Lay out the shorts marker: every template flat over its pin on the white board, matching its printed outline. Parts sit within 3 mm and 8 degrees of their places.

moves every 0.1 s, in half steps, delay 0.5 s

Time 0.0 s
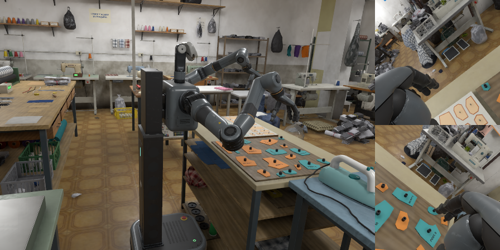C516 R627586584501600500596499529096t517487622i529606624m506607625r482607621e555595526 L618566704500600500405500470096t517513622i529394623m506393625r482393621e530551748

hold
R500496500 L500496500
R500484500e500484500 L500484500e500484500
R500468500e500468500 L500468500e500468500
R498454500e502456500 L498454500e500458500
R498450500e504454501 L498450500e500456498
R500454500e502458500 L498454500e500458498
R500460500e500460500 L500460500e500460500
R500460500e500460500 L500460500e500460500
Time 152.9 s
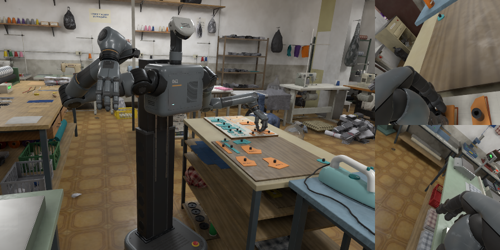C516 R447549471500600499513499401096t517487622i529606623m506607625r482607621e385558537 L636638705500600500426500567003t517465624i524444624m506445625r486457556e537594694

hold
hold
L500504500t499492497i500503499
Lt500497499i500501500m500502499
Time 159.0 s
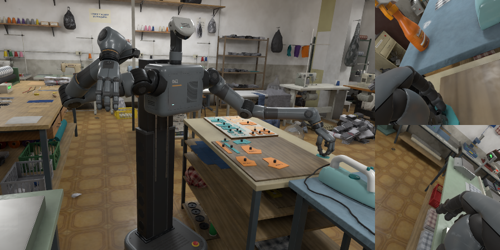C516 R447549470500600499513499401096t517487622i529606623m506607625r482607621e385558537 L691632597501600500431501572003t518463623i524442624m506446625r487459563e593590647

L419500578500506502500
L419502578500506502500
L421502579500506502500r500499499
L421500579500506502500
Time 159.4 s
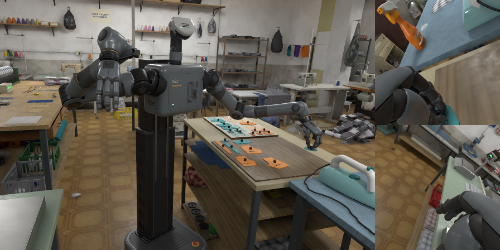C516 R447549471500600499513499401096t517487622i529606623m506607625r482607621e385558537 L677629611501600500434500575003t517464623i524443624m506446624r487459559e581597663

L419500578500504502500
L419502578500504502500
L419502578500506500500
L421502579500506500500e414494527
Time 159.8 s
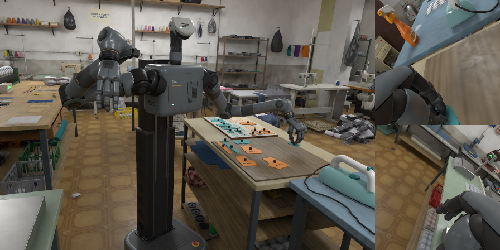C516 R447549471500600499513499401096t517487622i529606623m506607625r482607621e385558537 L657629629501600500437500578003t517464623i524443625m506446624r487458557e565600677

L421502579500506502500
L419502578500506502500
L419502578500506502500
L419502578500506502500
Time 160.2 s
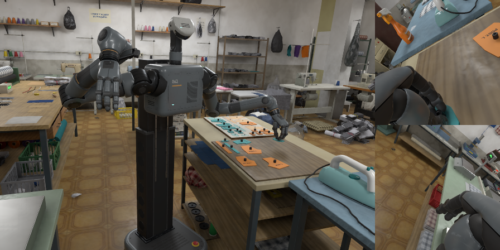C516 R447549471500600499513499401096t517487622i529606623m506607625r482607621e385558537 L642629644501600500440501580003t517464623i524443625m506446624r486458557e546599687

L422502577
L422500577500504502500t499492498
L420500576500506502500
L422502577500506500500
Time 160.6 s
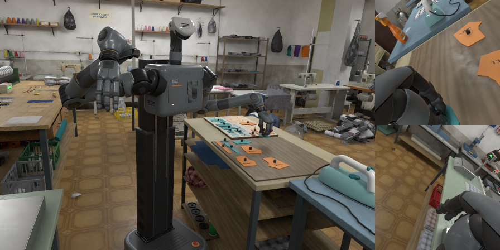C516 R447549471500600499513499401096t517487622i529606623m506607625r482607621e385558537 L625629660501600500444500583003t517464623i524443625m506446624r486458557e527596692

L428506571500506500500
L435510562500506502500
L451520548500506502500
L465528534500504502500
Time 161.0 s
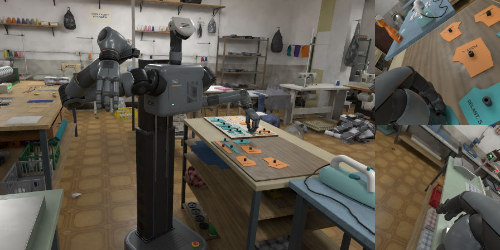C516 R447549471500600499513499401096t517487622i529606623m506607625r482607621e385558537 L608629677500600500447500585003t517464623i524443625m506446624r486458557e510591692

L479528521500504502500
L489522511
L496512503
hold
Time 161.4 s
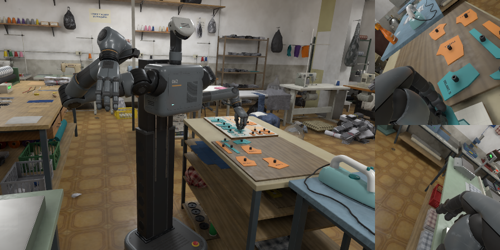C516 R446549471500600499513499401096t517487622i529606623m506607625r482607621e385558537 L594631690501600500450500587003t517464623i524443625m506446625r486458557e499586691

L500500500
hold
L500500500500502500500
L502500500500512500500
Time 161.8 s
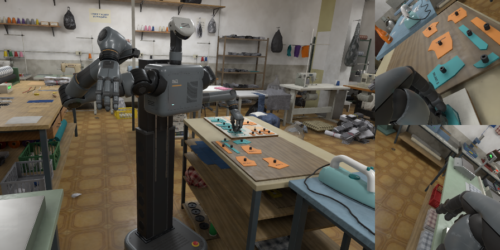C516 R447549471500600499513499401096t517487622i529606623m506607625r482607621e385558537 L591636693500600500452500588003t517464623i524443625m506446625r486458557e498586690

L502500500500524500500
L502502500500530500500
L502502500500530500500
L502506500500518500500
L500508500
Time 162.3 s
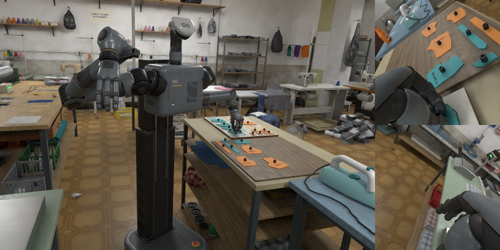C516 R446549471500600499513499401096t517487622i529606623m506607625r482607621e385558537 L591636693500600500455500589003t517464623i524443625m506446625r486458557e499586691

L500510500
L500512500
L500512500
L500512500
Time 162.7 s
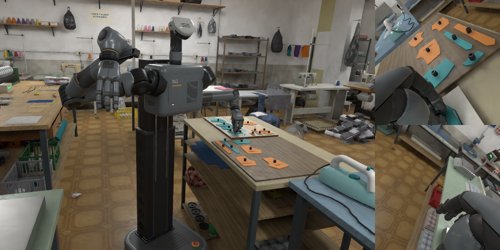C516 R447549471500600499513499401096t517487622i529606623m506607625r482607621e385558537 L591637693500600500473500596003t517464623i524443625m506446625r486458557e504585694

L500508500
hold
hold
L500502500t500496499i500502499m500502499
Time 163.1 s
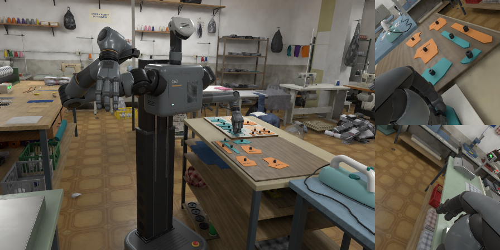C516 R447549471500600499513499401096t517487622i529606623m506607625r482607621e385558537 L591639693500600500473500596003t517464623i524443625m506446625r486458557e504586694

Lt501500500i500500501m500501500
L500502500t500501500i500499500m500499500
Lt500502500i500498500m500498500
Lt499502500i500497500m500497500
Lt500503500i500497500m500496500
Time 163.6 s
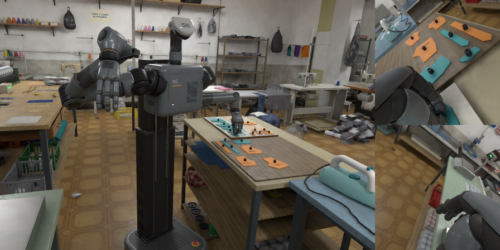C516 R447549471500600499513499401096t517487622i529606623m506607625r482607621e385558537 L591640693500600500473500596005t517465624i524442625m506446625r486458557e504586693

L500492500t500510500i501491500m500487500r500501504
L500482498t500513500i501488499m500485499r500501505
L501466492500502498500t500508500i501492500m500490500r500501505e498500500
L502458484500504500500t500502500i500497500m500497500r500501505e503512492
L507462465500506500500r500501505e508522485
L509474447500508500500t500498500i500501500e508520487
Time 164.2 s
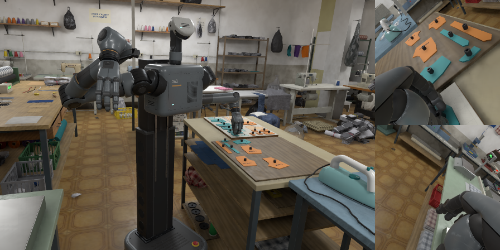C516 R447549471500600499513499401096t517487622i529606623m506607625r482607621e385558537 L591640693500600500473500596010t517467623i525440625m506442625r486458557e504586693

L513488429500508500500
L514498419500508500500r500500501
L514506419500508500500
L511512429500510500500
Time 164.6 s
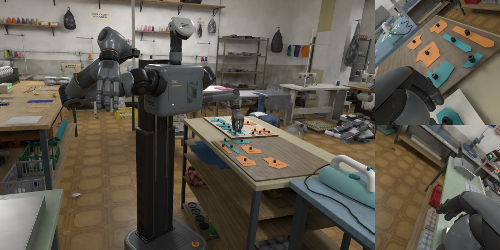C516 R446549471500600499513499401096t517487622i529606623m506607625r482607621e385558537 L591633691500600500475500597030t517477623i526431625m506430624r487459563e504588692

L509520445498510500500
L507528459498508500500
L503528476
L502522486500502500500
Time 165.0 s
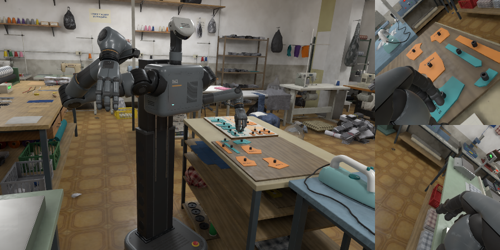C516 R447549471500600499513499401096t517487622i529606623m506607625r482607621e385558537 L594631675500600501481500598028t517475623i526431625m506431624r487460566e506591690

L501512494500502500500
hold
hold
L500510500t500498500i500502500m500502500
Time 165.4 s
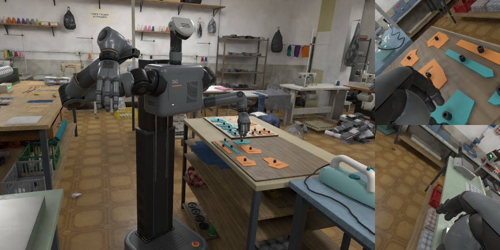C516 R447549471500600499513499401096t517487622i529606623m506607625r482607621e385558537 L596636664500600500487500599027t517475623i526431625m506431624r487460566e509594689

L500520500t500496500i500505500m500504500
L500520500t500496500m500505500
L502514500t500496500i500505500m500505500
L502508498t500496500i500505500m500505500
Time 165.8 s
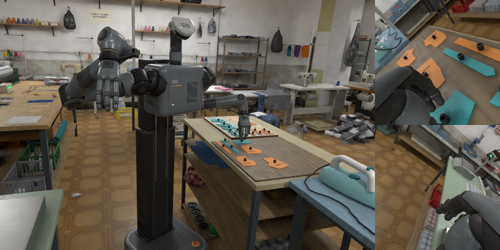C516 R447549471500600499513499401096t517487622i529606623m506607625r482607621e385558537 L596638663500600500488500599027t517475623i526431625m506431624r487460566e509594688

Li500505500m500505500
L500500500t500496500i500505500m500505500
Lt500496500i500505500m500505500
Lt500496500i500505500m500505500
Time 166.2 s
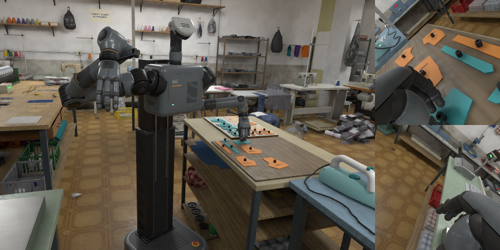C516 R447549471500600499513499401096t517487622i529606623m506607625r482607621e385558537 L596641663500600500488500599020t517471623i525436625m506435624r487460566e509595688

Lt500501500i500502500m500505500
Lt500499500m500501500
L500498500t500495499i500503499m500501499
L500490500t501490497i500504498m500501498r500500497
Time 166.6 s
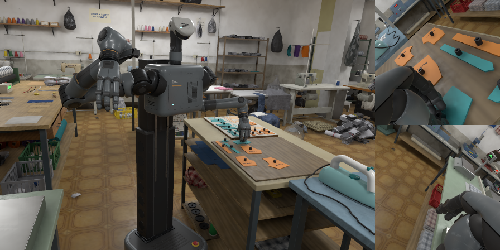C516 R447549471500600499513499401096t517487622i529606623m506607625r482607621e385558537 L597642663500600500488500599010t517467623i525441625m506441624r487460566e509595688

L500476502
L499462504500496500500t501492498i500504499m500504499r500500497
L501454510500488500500t500494499i500505499m500504499r500500497
L505458525500478500500r500500497
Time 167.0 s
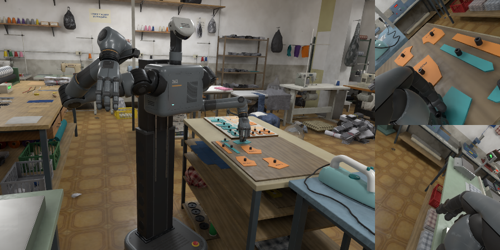C516 R447549471500600499513499401096t517487622i529606623m506607625r482607621e385558537 L597642663500600500488500599007t517468624i524443625m506444625r487460566e509595688

L507466537500468500500t500494498
L507476551500462500500r500500497
L508484564500460500500
L509492570500462500500
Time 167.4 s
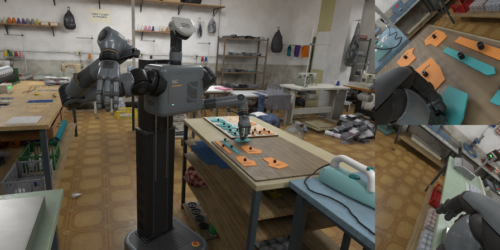C516 R447549471500600499513499401096t517487622i529606623m506607625r482607621e385558537 L597636663500600500486500599004t517464623i524444625m506444624r487460563e508594689

L509498570500462500500r500499498
L507502569500462500500
L505502569500462500500e491506489
L503500569500462500500r500499499
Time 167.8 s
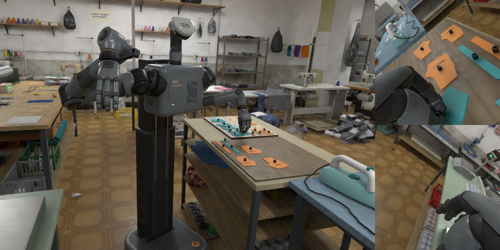C516 R447549471500600499513499401096t517487622i529606623m506607625r482607621e385558537 L598629673500600500462500593004t517465623i524445625m506444625r487460560e504592688

L503500569500462500500
L501500569502462500500
L499500568502462500500
L497500570502462500500
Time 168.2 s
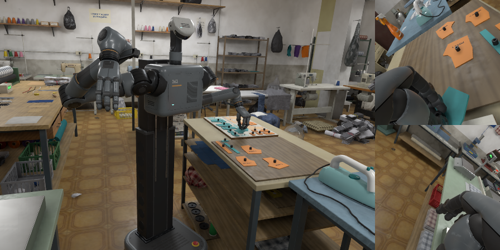C516 R447549471500600499513499401096t517487622i529606623m506607625r482607621e385558537 L600628688500600500437500578004t517465623i524445625m506444625r487459558e502593686

L495500570500462500500
L495500568500462500500
L493500570502460500500
L491502567502462500500
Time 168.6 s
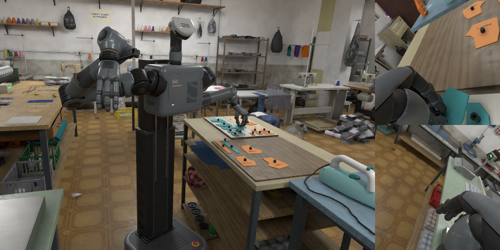C516 R447549471500600499513499401096t517487622i529606623m506607625r482607621e385558536 L600628703500600500418500557004t517465623i524445625m506444625r487458557e501593685

L489500567500462500500t501492498m500504498r500499500
L489500567500462500500t501493498
L487500569502462500500i500504499
L485500569502462500500
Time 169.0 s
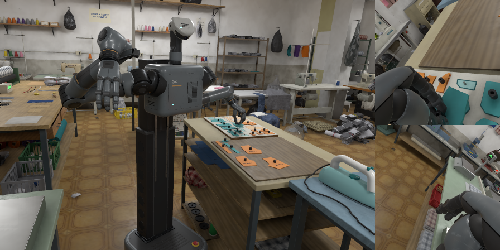C516 R447549471500600499513499401096t517487622i529606623m506607625r482607621e385558536 L599628718500600500405500531004t517465623i524445625m506444625r487458557e500593685

L483500566502462500500t501492497i500505498
L481500566502462500500t501491497m500504498
L479500566500462500500t501490497i500506498
L479500566500462500500e514506502
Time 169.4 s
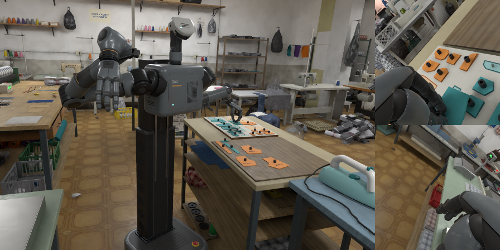C516 R447549471500600499513499401096t517487622i529606623m506607625r482607621e385558536 L597628733500600500400500503004t517465623i524445625m506444624r486457557e501593685

L477500566502462500500
L477500566502462500500
L475500565502462500500
L474500563502462500500
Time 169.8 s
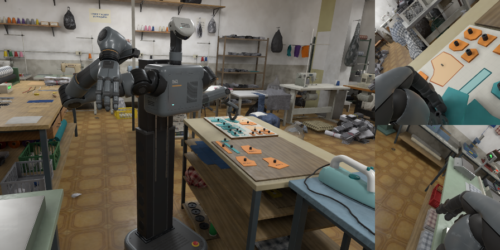C516 R447549471500600499513499401096t517487622i529606623m506607625r482607621e385558536 L593628747500600500403500475003t517464623i524445625m506445624r486457557e502593686

L472500563500462500500
L470500563500462500500
L470500561502462502500
L468500560502460502500
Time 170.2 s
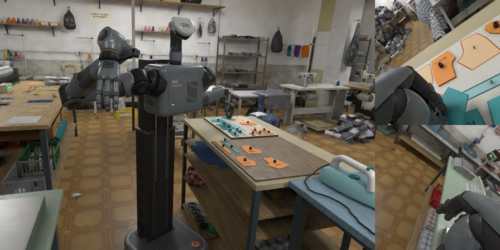C516 R447549471500600499513499401096t517487622i529606623m506607625r482607621e385558537 L588628762500600500414500448003t517464623i524445625m506445624r486457557e505594687

L466500560502460500500
L464500560502462500500
L464500560502462500500
L467500554500462500500
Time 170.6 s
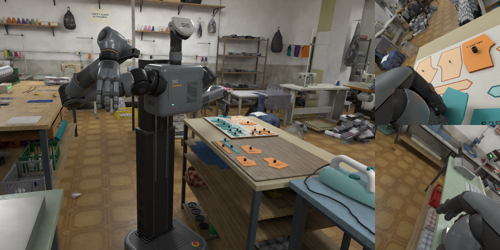C516 R447549471500600499513499401096t517487622i529606623m506607625r482607621e385558537 L582629775500600499433500426003t517464623i524445625m506445624r486457557e509593690

L470502547500462502500
L475514535502462502500
L483526526502464500500
L490528515502474500500
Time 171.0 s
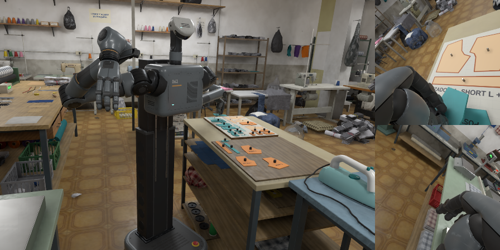C516 R447549471500600499513499401096t517487622i529606623m506607625r482607621e385558537 L574629788500600500457500410003t517464623i524445625m506445624r486457557e514591693

L495520507502484502500
L498512502
L500504500500498500500
hold
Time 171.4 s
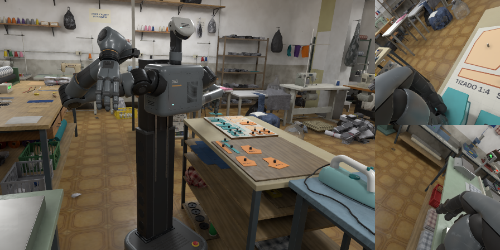C516 R447549471500600499513499401096t517487622i529606623m506607625r482607621e385558537 L568631798500600500484500401003t517464623i524445625m506445624r486457557e519591696

hold
L500500500500502500500
L498500500502510498500
L498500498504520497500
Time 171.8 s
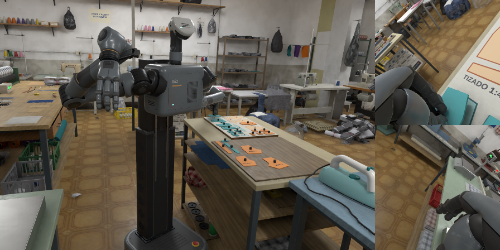C516 R447549471500600499513499401096t517487622i529606623m506607625r482607621e385558537 L567634799500600500495500400003t517464623i524445625m506445624r486457557e522591696

L499500496506526497500
L500500498506526497500
L500506498502516496500
L500510500
L500512500
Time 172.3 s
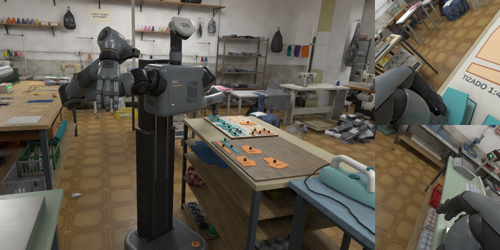C516 R447549471500600499513499401096t517487622i529606623m506607625r482607621e385558537 L567634799501600501489501401003t517464623i524445625m506445624r486457557e519592695

L500512500
L500512500
L500512500
L500510498
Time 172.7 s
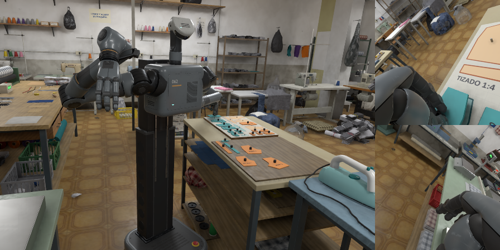C516 R446549471500600499513499401096t517487622i529606623m506607625r482607621e385558537 L567635799503600504475505403003t517464623i524445625m506445624r486457557e517592694

L500510498
hold
L500504500
hold
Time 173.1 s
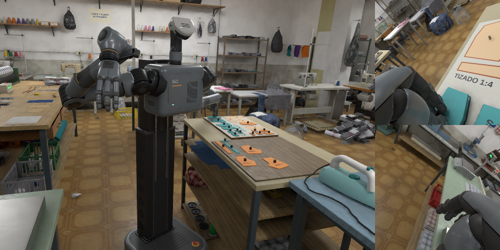C516 R447549471500600499513499401096t517487622i529606623m506607625r482607621e385558537 L567638799503600504475505403003t517464623i524445625m506445624r486457557e517592694

hold
Lt500496499i500503499m500502499
L500502500t500501500i500501500m500501500
Li500499500m500499500
